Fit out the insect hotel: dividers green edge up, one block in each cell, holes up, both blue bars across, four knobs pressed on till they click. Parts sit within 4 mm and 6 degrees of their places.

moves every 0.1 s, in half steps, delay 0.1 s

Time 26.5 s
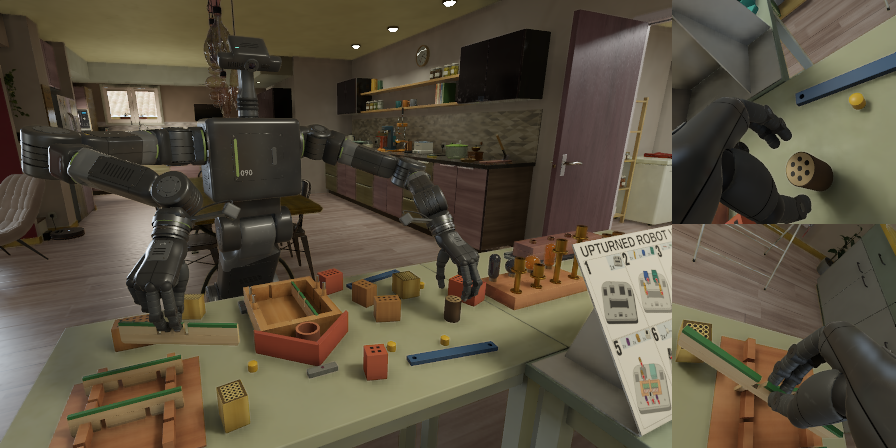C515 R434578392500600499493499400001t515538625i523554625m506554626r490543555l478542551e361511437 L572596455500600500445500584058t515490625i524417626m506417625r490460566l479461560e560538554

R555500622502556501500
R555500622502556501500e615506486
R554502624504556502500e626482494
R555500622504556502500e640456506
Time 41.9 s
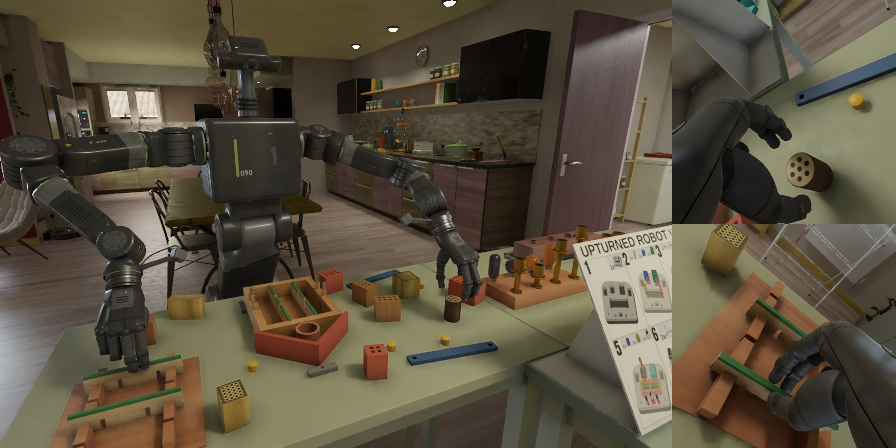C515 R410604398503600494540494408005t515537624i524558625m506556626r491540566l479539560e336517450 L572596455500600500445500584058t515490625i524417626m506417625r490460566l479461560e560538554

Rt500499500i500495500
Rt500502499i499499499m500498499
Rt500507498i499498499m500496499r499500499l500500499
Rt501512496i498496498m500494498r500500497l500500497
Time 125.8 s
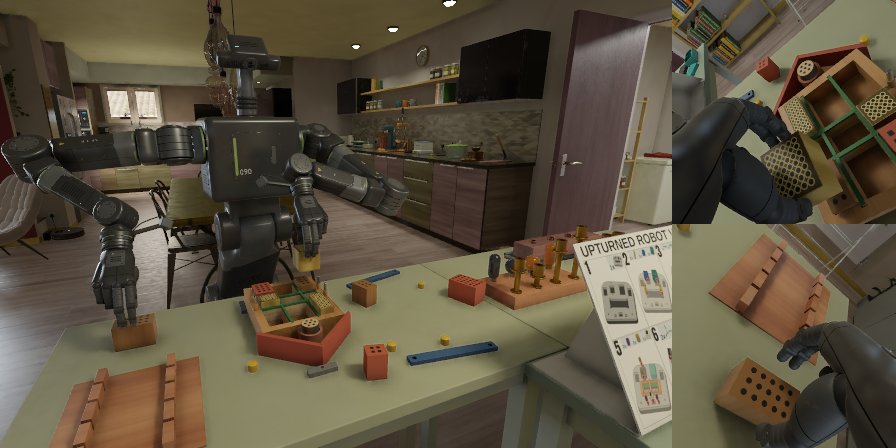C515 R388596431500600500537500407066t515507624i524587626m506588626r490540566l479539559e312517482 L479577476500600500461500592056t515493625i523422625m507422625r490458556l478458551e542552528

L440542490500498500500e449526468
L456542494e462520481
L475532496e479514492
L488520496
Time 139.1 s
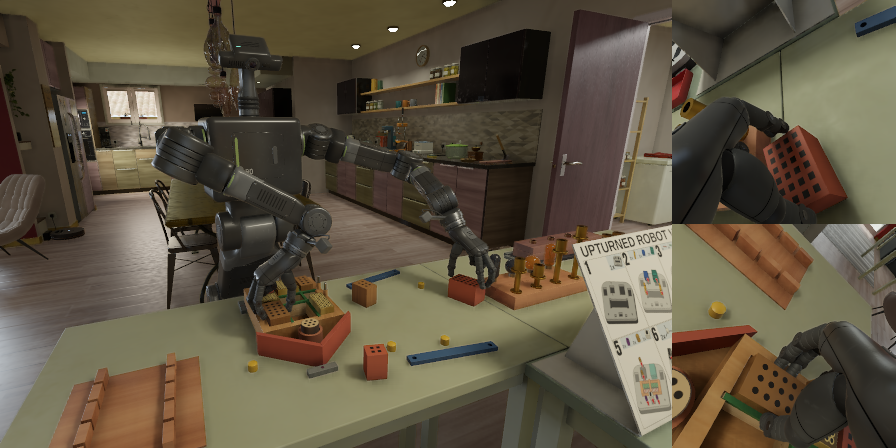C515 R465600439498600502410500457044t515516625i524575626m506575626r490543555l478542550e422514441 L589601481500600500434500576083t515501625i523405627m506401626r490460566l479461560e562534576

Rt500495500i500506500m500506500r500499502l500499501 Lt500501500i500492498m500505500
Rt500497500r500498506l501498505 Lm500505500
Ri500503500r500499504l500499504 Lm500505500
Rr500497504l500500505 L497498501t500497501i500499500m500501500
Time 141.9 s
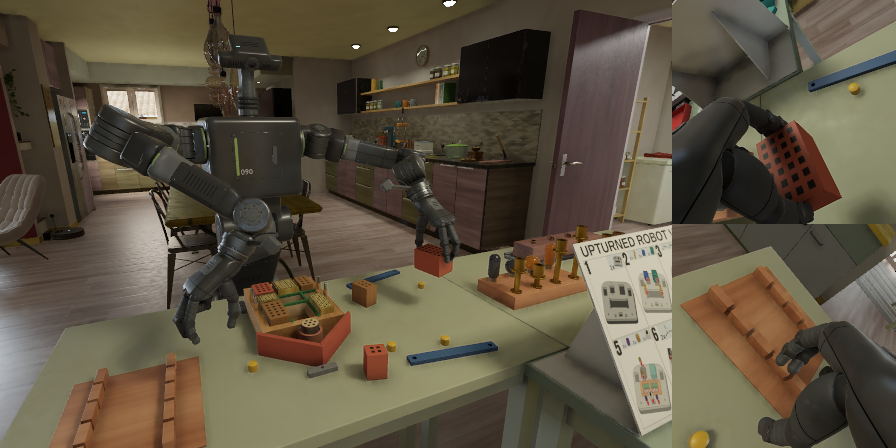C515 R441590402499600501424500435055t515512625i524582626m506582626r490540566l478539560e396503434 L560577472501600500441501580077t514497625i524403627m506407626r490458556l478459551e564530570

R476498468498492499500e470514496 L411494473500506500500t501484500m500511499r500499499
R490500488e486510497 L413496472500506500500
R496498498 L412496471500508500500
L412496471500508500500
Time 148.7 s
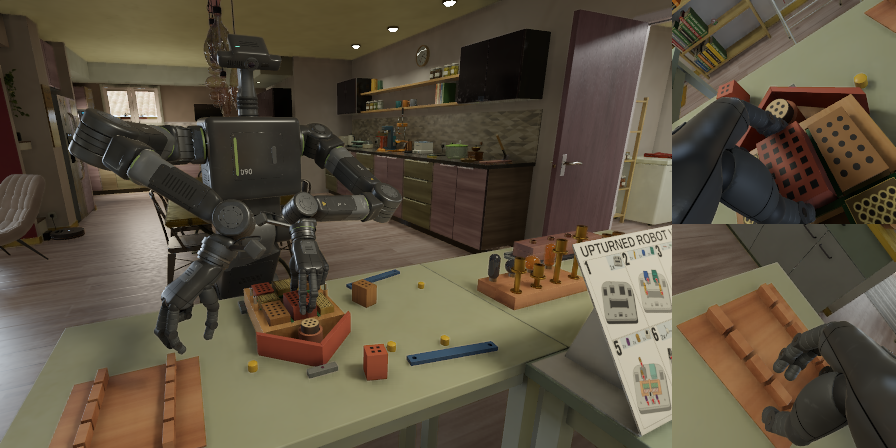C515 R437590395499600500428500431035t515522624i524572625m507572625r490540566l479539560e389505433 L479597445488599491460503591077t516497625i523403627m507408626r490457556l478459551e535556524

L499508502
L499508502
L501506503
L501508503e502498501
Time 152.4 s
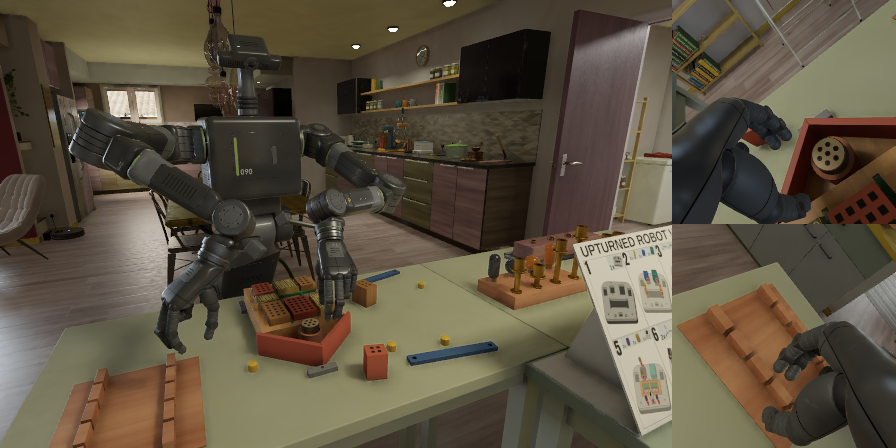C515 R437590395499600500428500431035t515522624i524572625m507572625r490540566l479539560e390505433 L497592426493600497471501596056t515489625i524417626m506419626r490460566l479461559e537547519

L570508428502514492500t500499500i500501500m500501500r500499500l500499500e480474468
L569512430501514494500m500499500r500500501e470478462
L563512438501512494500r500500501
L554512446501510494500
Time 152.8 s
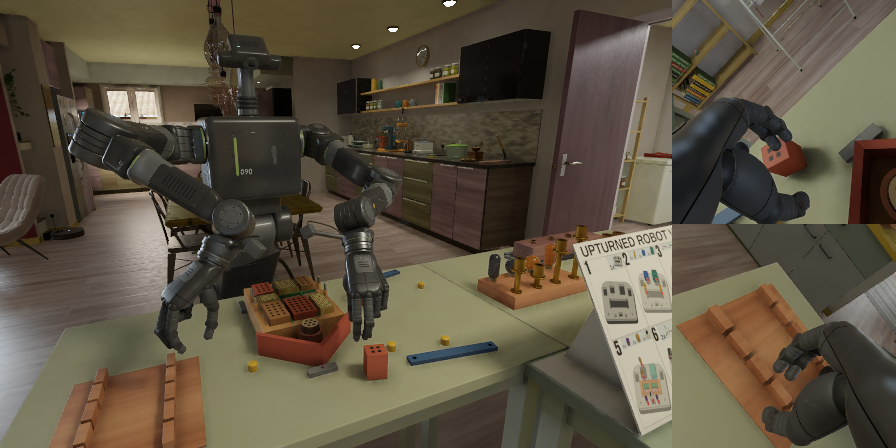C515 R437590395499600500428500431035t515522624i524572625m507572625r490540566l479539560e389505433 L512594410497600499482500598053t515487624i524418626m506420625r490460566l478460559e533541512

L536510464500508496500
L521506481
L507500495
hold
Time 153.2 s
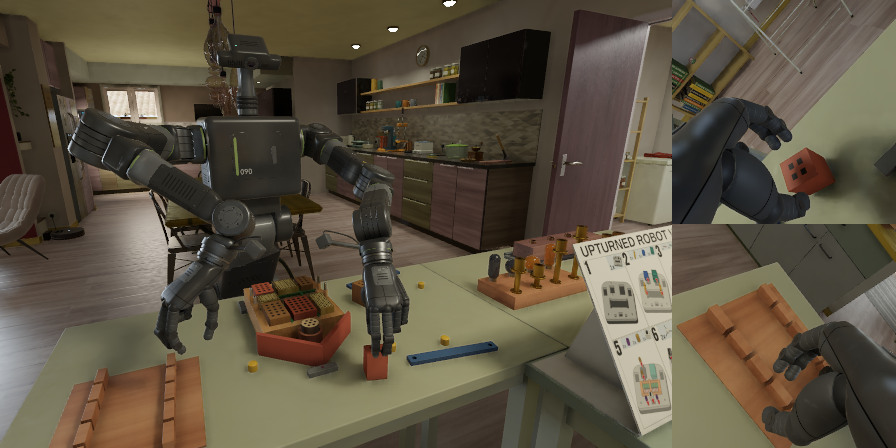C515 R437590395499600500428500431035t515522624i524572625m507572625r490540566l479539560e389505433 L519596403500600500486500599054t515488625i524418626m506419625r490460566l478460559e527539506

hold
hold
L501506503t500498500i500502500m500502500
L501512503t500495500i500505500m500505500
L500520504m500505500
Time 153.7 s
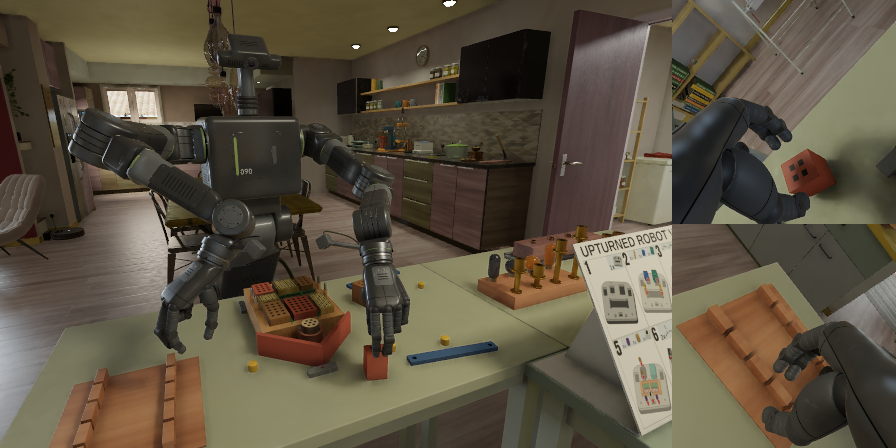C515 R437590395499600500428500431035t515522624i524572625m507572625r490540566l479539560e389505433 L519597403500600500486500599053t515487625i524419626m506419625r490460566l478460559e526539505

L500522504501502498500t500495500i500505500m500505500
L500522504t500496500i500506500m500505500
L499516502t500496500i500506500m500505500
L501508503t500496500i500506500m500505500
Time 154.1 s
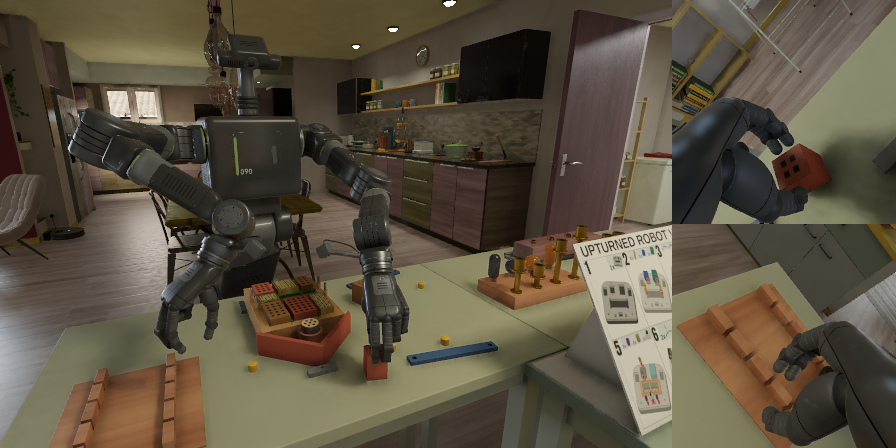C515 R437590395499600500428500431035t515522624i524572625m507572625r490540566l479539560e389505433 L519601403501600500487500599041t515481625i524426626m506426625r490460566l478460559e524541505

Lt500495500i500506500m500505500
Lt500495500i500506500m500505500
Lt500500499i500501500m500502500
Lt500494499i500503499m500502499r500500499
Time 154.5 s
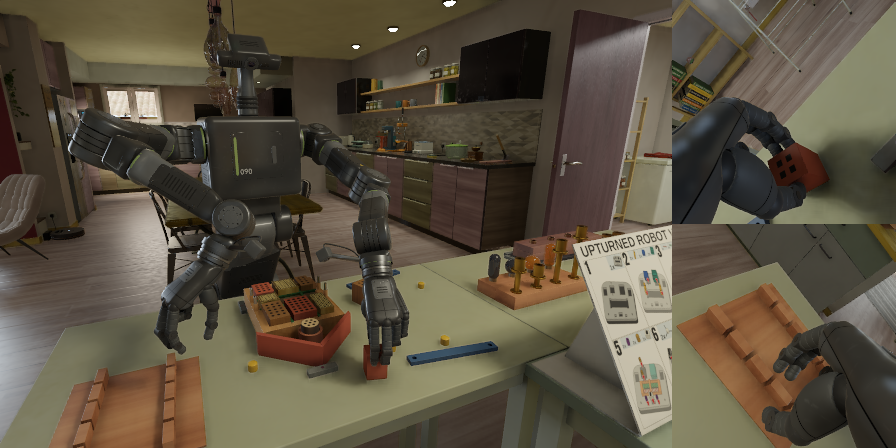C515 R437590395499600500428500431035t515522624i524572625m507572625r490540566l479539560e389505433 L519603403501600500487500599031t515478625i524432626m506431626r490460566l478460559e524541505

Lt501489497i499505498m500503498r500500497l501500498
Lt501485497i499507498m500505498
Lr500500497l501500497
Li499508498m500506498r500500497
Lr500500497l500500498
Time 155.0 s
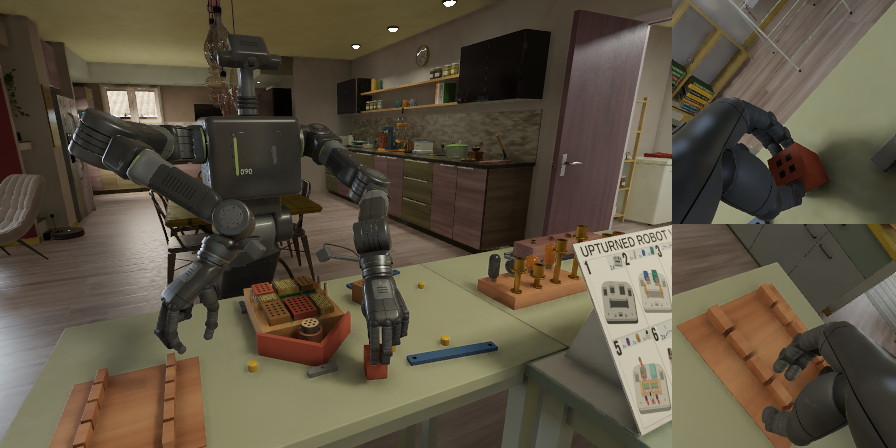C515 R437590395499600500428500431035t515522624i524572625m507572625r490540566l479539560e389505433 L519603403501600500487500599030t515476624i524432626m507432625r490460563l479460557e524541505

Lr500500497l500500498
hold
L501494503m499506498r500499497l500499498
L500488504
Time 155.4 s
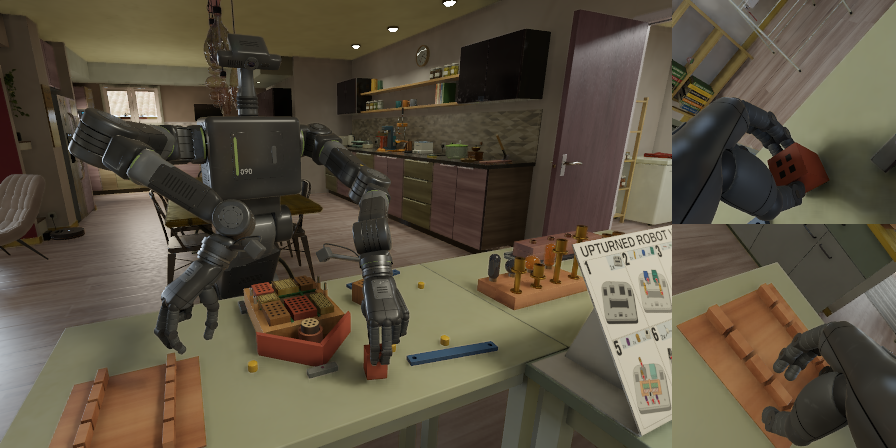C515 R437590395499600500428500431035t515522624i524572625m507572625r490540566l479539560e389505433 L519603403501600500487500599030t515476624i524432625m507432625r490460560l479460554e524541505

L495470511499504502500r500499498l500499498
L489448521499510502500
L480428539500522500500t502487497r500499498l500499498
L468418564500536500500e570476544
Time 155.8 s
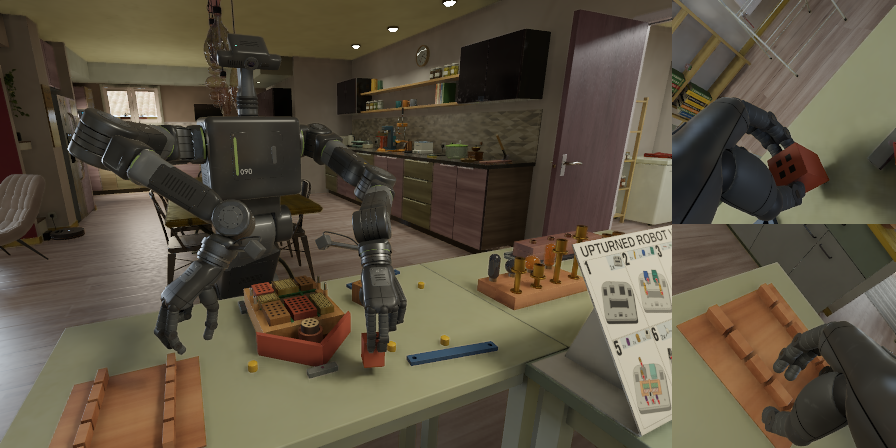C515 R437590395499600500428500431035t515522624i524572625m507572625r490540566l479539560e389505433 L518596406500600500492500600029t515477624i524432625m506432625r490459557l478459552e528540507

L455416585500548500500
L449424597500556500500r499498499
L445440600502560501500
L444462602502560501500
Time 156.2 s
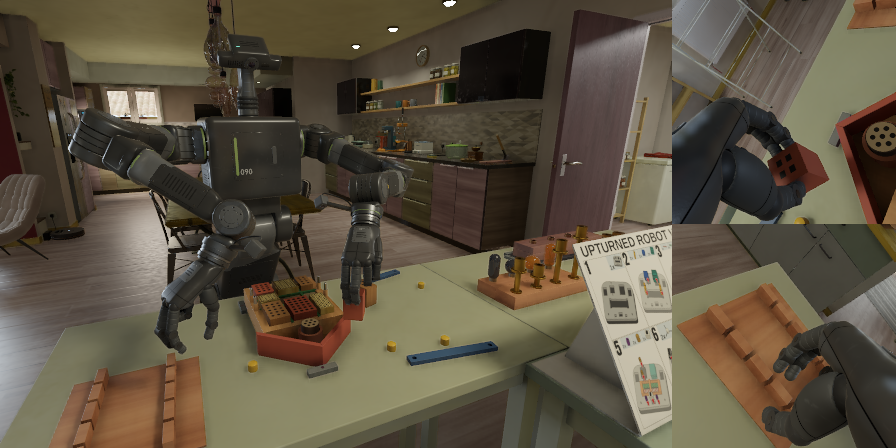C515 R437590395499600500428500431035t515522624i524572625m507572625r490540566l479539560e389505433 L508579423501600499527501596029t515477624i524432625m506432625r490457556l478458551e542536518

L444482602502560501500
L444494602502560501500e527502540
L444498602504562502500e522502536
L442498601502560501500e516506530
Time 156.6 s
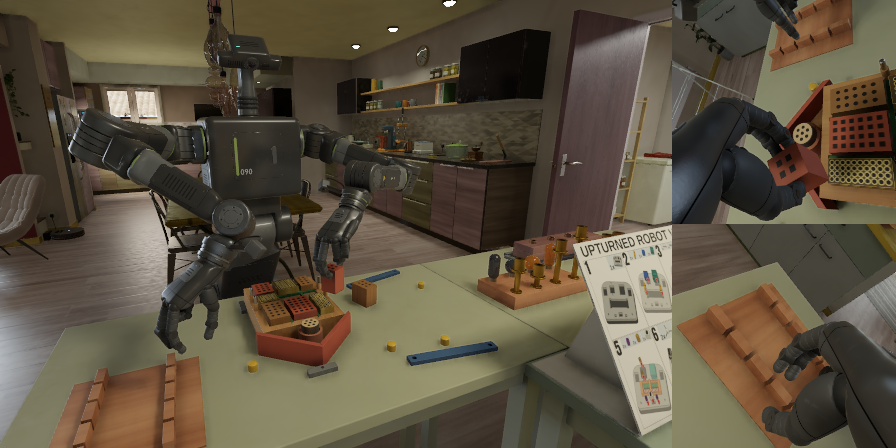C515 R437590395499600500428500431035t515522624i524572625m507572625r490540566l479539560e389505433 L497576443501600499564500577029t515477624i524432625m506432625r490457556l478458551e550536528

L445506596501556503500e510512525
L452518586502550501500
L465534565502540501500
L476546539502526501500
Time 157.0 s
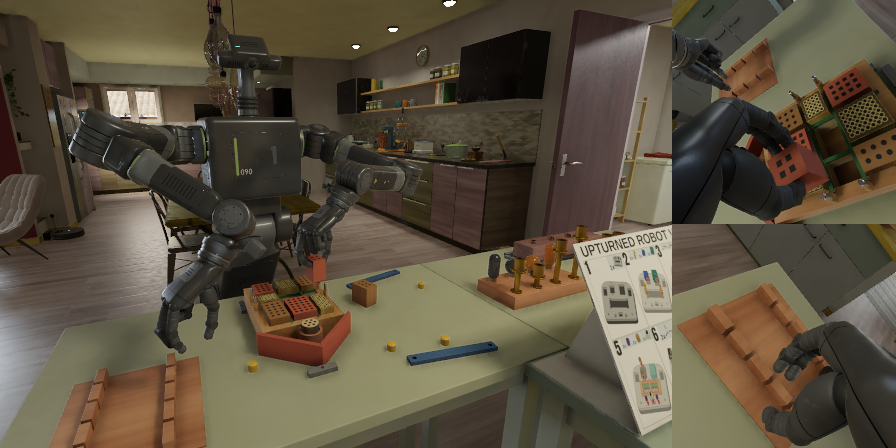C515 R437590396499600500428500431035t515522624i524572625m507572625r490540566l479539560e389505433 L487579462501600499588500548029t515477624i524432625m506432625r490457556l478458551e553538534

L487548521502512501500
L496536509
L498518504t500487497
L499506502
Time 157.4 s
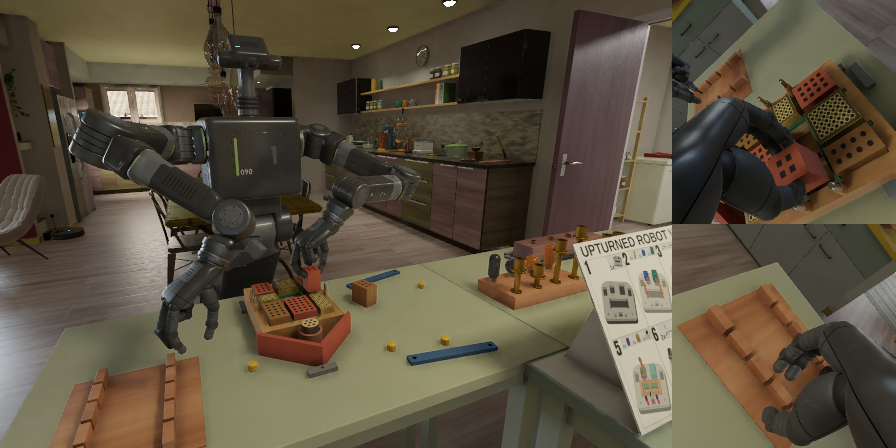C515 R437590395499600500428500431035t515522624i524572625m507572625r490540566l479539560e389505433 L484587465500600500592500540029t515477624i524432625m506432625r490457556l478458551e552542536

hold
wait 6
L497500501
L496504500
L497508501500498500500
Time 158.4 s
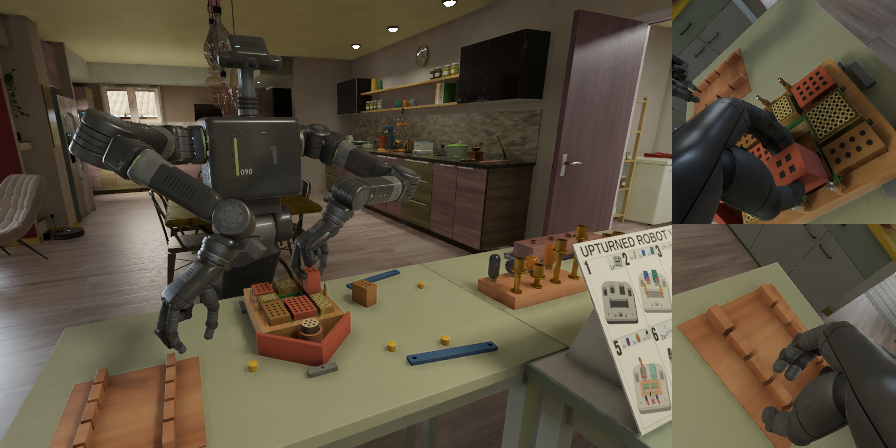C515 R437590395499600500428500431035t515522624i524572625m507572625r490540566l479539560e389505433 L484588465500600500591500540029t515476624i524432625m506432625r490457556l478458551e551543536

L499508502
L499508502
L499508502
L499508502
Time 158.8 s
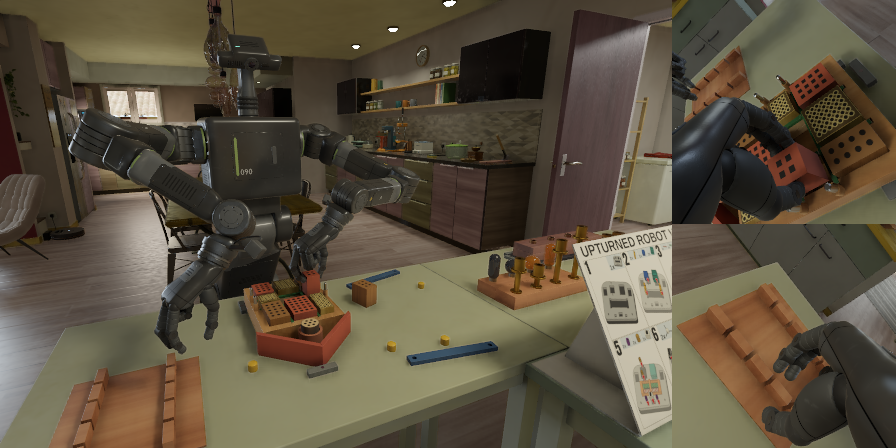C515 R437590395499600500428500431035t515522624i524572625m507572625r490540566l479539560e389505433 L484590465500600500591500541029t515476624i524432625m506432625r490457556l478458551e551544536

L501508503
L499508502
L499510502
L499510502
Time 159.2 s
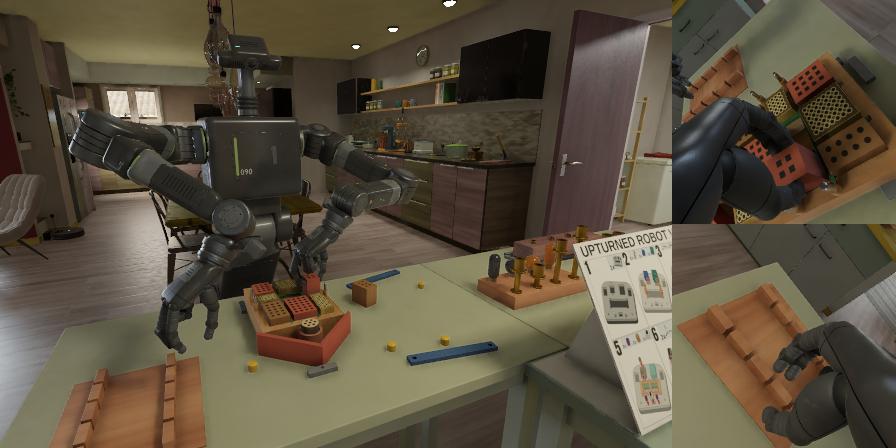C515 R437590395499600500428500431035t515522624i524572625m507572625r490540566l479539560e389505433 L484592465500600500591500541029t515476624i524432625m506432625r490457556l478458551e551545536

L501508503
L501508503
L499508502
L498508504
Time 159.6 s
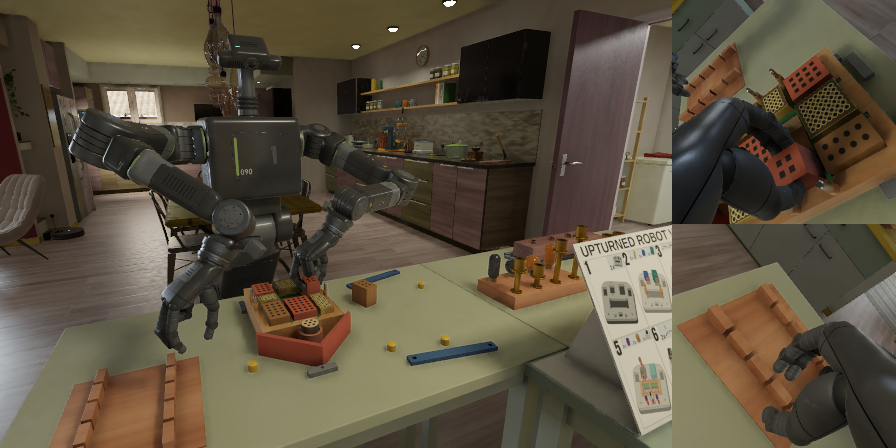C515 R437590395499600500428500431035t515522624i524572625m507572625r490540566l479539560e389505433 L484595465500600500591500541029t515476624i524432625m506432625r490457556l478458551e550546537

L498508504
L499508502
L500508500
L499508502
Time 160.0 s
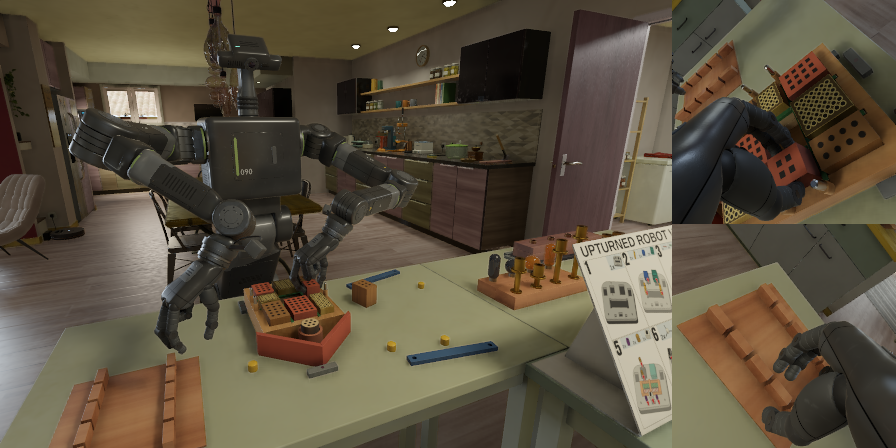C515 R437590395499600500428500431035t515522624i524572625m507572625r490540566l479539560e389505433 L484597465500600500591500541029t515476624i524432625m506432625r490457556l478458551e550547537

L501508503
L501508503
L501508503
L499506502
